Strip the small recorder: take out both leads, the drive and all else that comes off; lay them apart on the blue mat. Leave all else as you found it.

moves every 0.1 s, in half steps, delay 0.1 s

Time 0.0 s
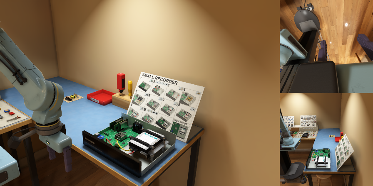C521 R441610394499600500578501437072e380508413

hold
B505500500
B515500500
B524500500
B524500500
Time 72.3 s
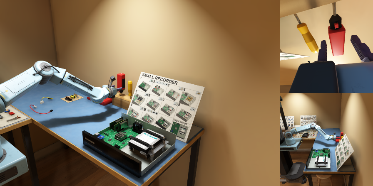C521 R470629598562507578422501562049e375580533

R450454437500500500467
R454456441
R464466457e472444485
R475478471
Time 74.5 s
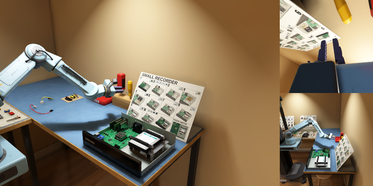C521 R480622568581520555459453578016e375562526

R556518429536542540500e534494486
R555518424538546539500e536494485
R552520421541550539500e537494484
R548524417543554539500e538494482
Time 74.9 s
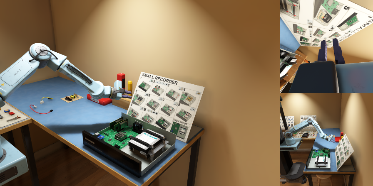C521 R493625553588533535501427568016e383560523

R541524416545556537500e537494481
R536524414546558536500e537494478
R531524414548560535500e538492476
R524522415546564533500
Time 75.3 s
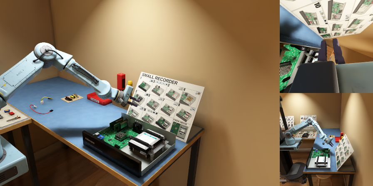C521 R503631532585552510549416524016e393558517

R517522417546566530500
R510522421546568530500
R504520427545568529500e536492471
R501516429542568526500e537492469
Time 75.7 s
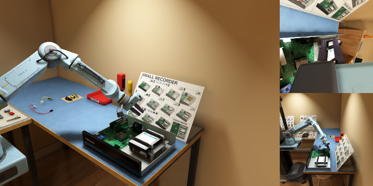C521 R506636517573568494565429473016e399557513

R497514433541570525500e534492469
R492512440539570523500e533492471
R488510445538570522500e532492469
R486508452534568520500e530494471
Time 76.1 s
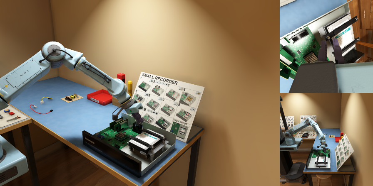C521 R505639502553584485548456424016e407555507

R484506457531564520500e527494471
R485502464528560520500e526494472
R485498467525560520500e523494472
R485496473522556517500e522494473
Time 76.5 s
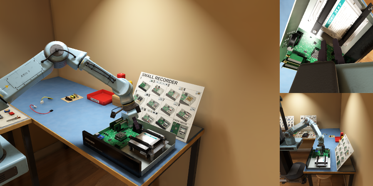C521 R501640493532594485508482402016e413554501

R485496479520552517500e520496475
R486494480518548516500e519496476
R488494481517544514500e516496479
R489492486514540514500e514496480
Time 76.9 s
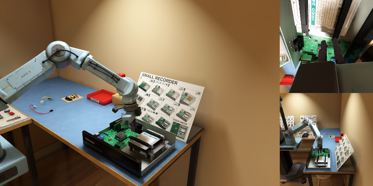C521 R498639488515598491469495405016e417553495

R490492490511534511500e513496482
R493494493510528510500
R493494493507522510500
R496494493504518507500
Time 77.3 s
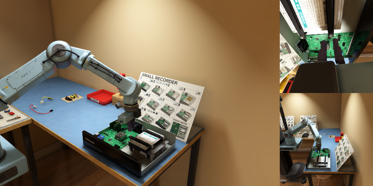C521 R496637486504600497445500416016e420552491

R496496496504512504500
R497498500503506503500
R500500500501502501500
hold
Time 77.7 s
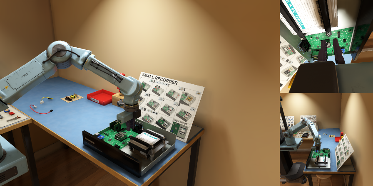C521 R495636485500600500437500422016e421552490

hold
R500524500500502500500
R499544499
R499548496
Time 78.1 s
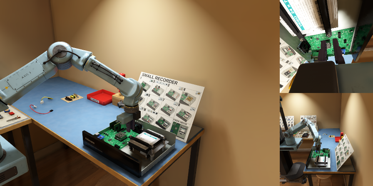C521 R495640485500600500437500423016e421553490

R499534496
R497520497
R499508499
R499500499
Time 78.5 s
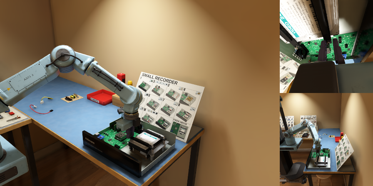C521 R495646484500600500436500423016e423556491

hold
hold
R499500499500500500484
hold
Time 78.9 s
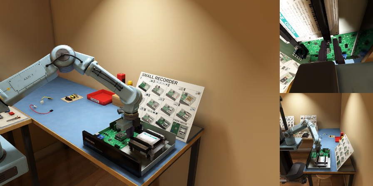C521 R495646484500600500436500423015e423556491

hold
hold
hold
hold
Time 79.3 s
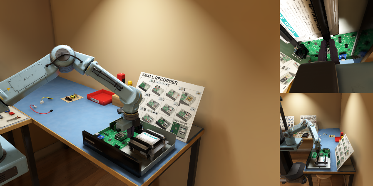C521 R494646484500600500437500423008e423556491

hold
hold
R500498500500486500500
R499496501500472500500
R499486501500478500500
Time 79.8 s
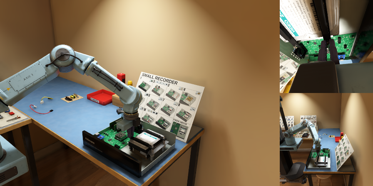C521 R494646484500600501445501417008e423555490

R493476501
R472464508
R446462516
R418472524
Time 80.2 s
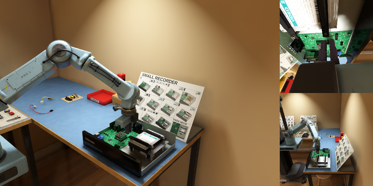C521 R490640485500600501447501415008e420551490

R402486528
R396498531
R394504531499498501500
R394508531
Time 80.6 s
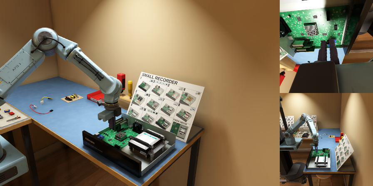C521 R466638492500600500448500415008e402537495

R394508531e426468522
R394510531
R394514531
R395522530
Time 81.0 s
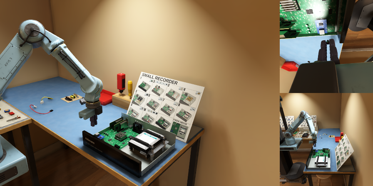C521 R446640498500600500448500414008e390532498

R402528528
R426538522
R452544514
R476540507
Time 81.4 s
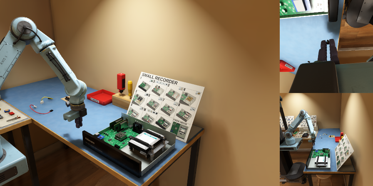C521 R428647503500600500448500414008e379529501

R494530503
R500526500
R500528500
R500528500
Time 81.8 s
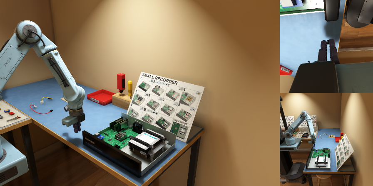C521 R426654504500600500448500414008e383534504

R500526500
R501526499
R500526500
R501526501
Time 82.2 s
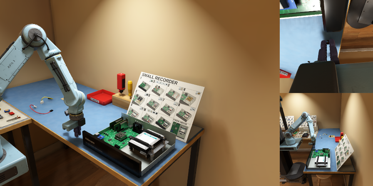C521 R426659504500600500448500414008e386536505

R500524500
R500514500
Re499504504
hold
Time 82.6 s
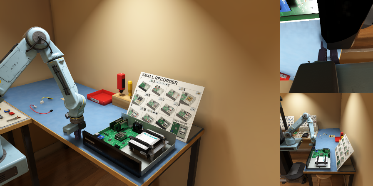C521 R426663504500600500448500414008e389539506

hold
R500500500500500500510
R500500500500500500508
hold
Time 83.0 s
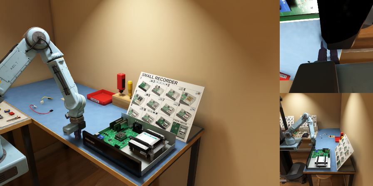C521 R426663504500600500448500414010e389540507

hold
hold
hold
R501482501
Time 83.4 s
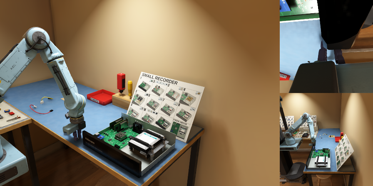C521 R426663504500600500448500414016e389540507

R503460503
R501434504
R504416501
R520416492
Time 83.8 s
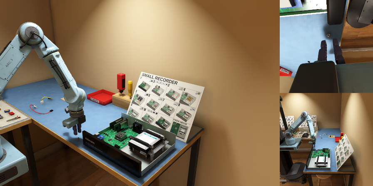C521 R427650504500600500448500414016e380532503

R541432482500502500500
R568454470500504500500
R587472463500504500500
R598484457500504500500
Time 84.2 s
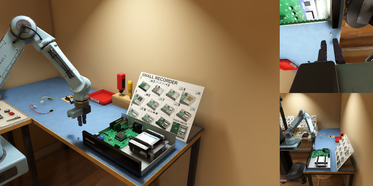C521 R440639498500600500446500416016e384529498

R601490457500504500500
R598494457500504500500
R600496456500504500500e568534490
R600496456500506500500
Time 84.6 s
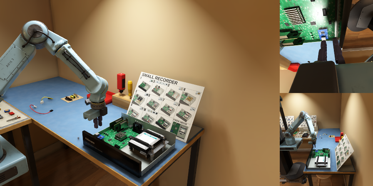C521 R459637490500600500444500417016e395532495

R600496459
R598496457501504499500
R598496457500504497500
R598496457499504499500
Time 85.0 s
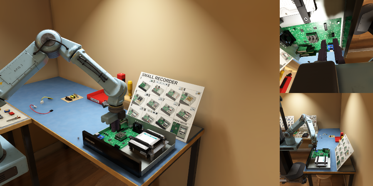C521 R483636480500600500441500419016e414543489

R600496459500504500500
R598498457500506500500
R598500457501506499500
R597506459501504499500
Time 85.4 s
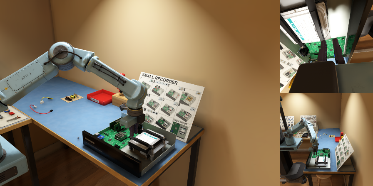C521 R502636472499600500438499421016e425552483

R590512460501504499500
R565520473
R538524485
R517516495
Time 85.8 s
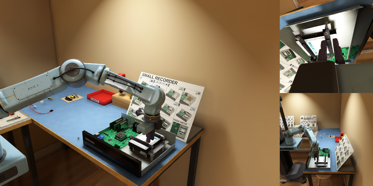C521 R518639465500600500437500423016e439566472

hold
hold
hold
R501500501
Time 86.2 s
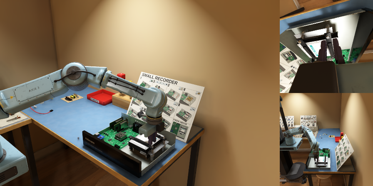C521 R520640464500600501437500423016e441569470

hold
R500500500
hold
hold
R501512501
